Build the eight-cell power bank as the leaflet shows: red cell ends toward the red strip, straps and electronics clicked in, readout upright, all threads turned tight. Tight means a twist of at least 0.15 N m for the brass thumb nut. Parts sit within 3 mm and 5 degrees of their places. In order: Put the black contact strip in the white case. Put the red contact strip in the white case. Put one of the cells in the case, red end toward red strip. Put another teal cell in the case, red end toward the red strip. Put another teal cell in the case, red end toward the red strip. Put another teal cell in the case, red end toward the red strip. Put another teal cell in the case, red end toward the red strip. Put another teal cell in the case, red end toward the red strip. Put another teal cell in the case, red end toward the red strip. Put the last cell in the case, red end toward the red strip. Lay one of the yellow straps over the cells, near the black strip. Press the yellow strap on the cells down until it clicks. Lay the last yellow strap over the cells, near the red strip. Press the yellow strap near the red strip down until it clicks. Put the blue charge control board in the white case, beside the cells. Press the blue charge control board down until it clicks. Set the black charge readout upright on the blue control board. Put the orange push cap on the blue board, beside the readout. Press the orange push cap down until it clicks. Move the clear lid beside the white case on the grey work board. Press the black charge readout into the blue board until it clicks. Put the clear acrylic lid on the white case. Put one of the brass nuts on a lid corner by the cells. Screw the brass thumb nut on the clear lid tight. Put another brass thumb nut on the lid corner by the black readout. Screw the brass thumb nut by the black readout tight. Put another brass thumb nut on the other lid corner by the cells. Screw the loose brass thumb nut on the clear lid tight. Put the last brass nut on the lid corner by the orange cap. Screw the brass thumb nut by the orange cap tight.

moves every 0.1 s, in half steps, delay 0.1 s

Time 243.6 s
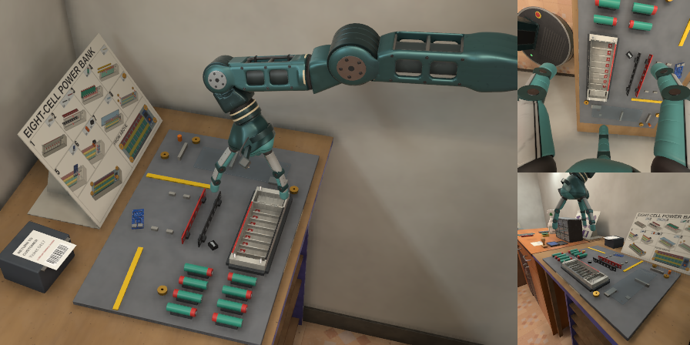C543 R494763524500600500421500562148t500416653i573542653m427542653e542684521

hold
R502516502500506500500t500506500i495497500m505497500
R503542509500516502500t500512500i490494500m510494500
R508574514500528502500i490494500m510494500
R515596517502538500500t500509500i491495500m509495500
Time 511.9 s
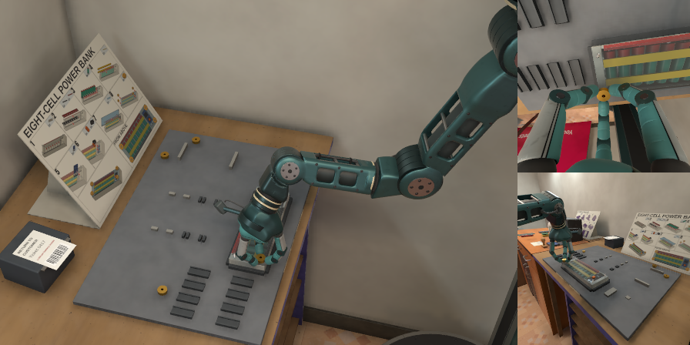C543 R499802503501600501572499569020t500482652i516509653m484509653e578749513

R500500500498378500500
R500500500498376500500t500498500i503502500
R500500500498376500500i501501499
R498498500498378500500
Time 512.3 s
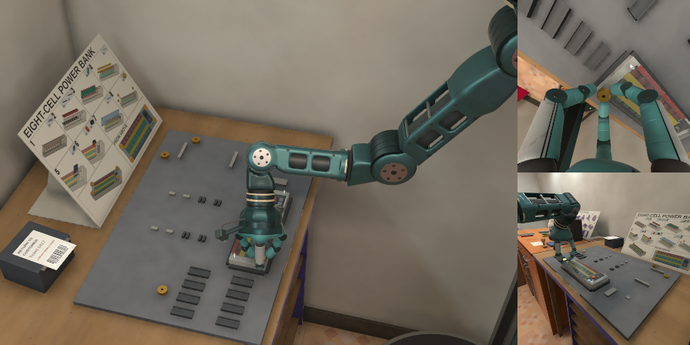C543 R499803503500600500493500600027t500478652i519511653m481511653e565742515

R498498500500378500500
R498500500500378498500
R500500498500376498500
R500498498500378500500
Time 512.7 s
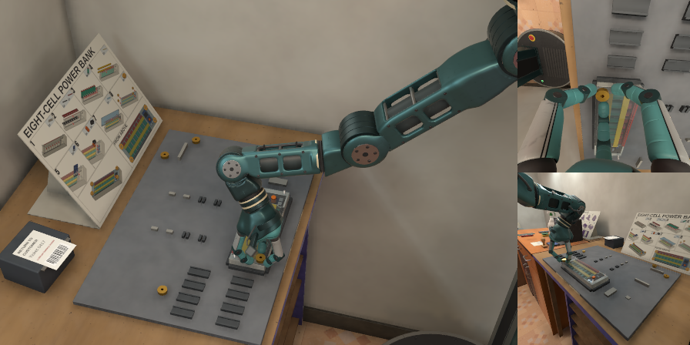C543 R498803503500600500418500558027t500478652i519511652m481511653e549728513

R502500498500378500500e448420459
R502500498500380500500e479462458
R502498498500380498500
R504502499500380498500
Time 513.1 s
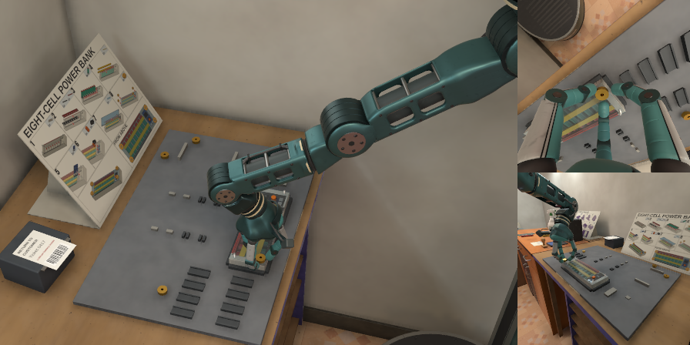C543 R498803502500600500403499474027t500478652i519511652m481511653e539714505

R504500499500378500500
R504502501500378500500
R504500501502378500500
R502500500502378500500
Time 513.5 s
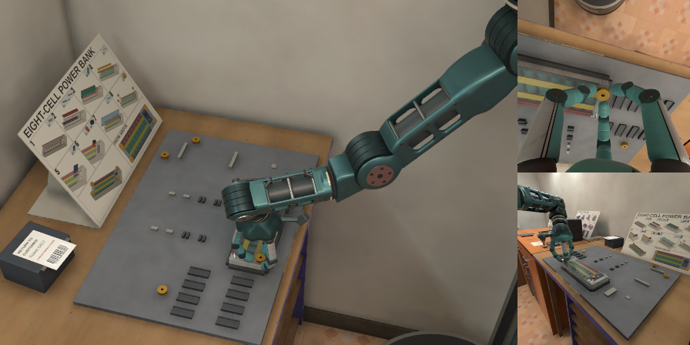C543 R498803502500600499458499409027t500478652i519511652m481511653e552730500

R502502500500378500500
R502502500500378500500
R502500500500376502500
R502500500500376502500
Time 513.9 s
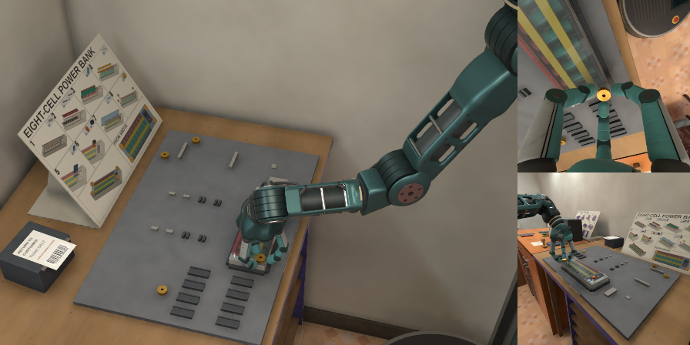C543 R498803502501600500544499410027t500478652i519511652m481511653e568743502

R502500502500380500500
R502500502500384500500
R498500502500404502500
R498500502500446502500
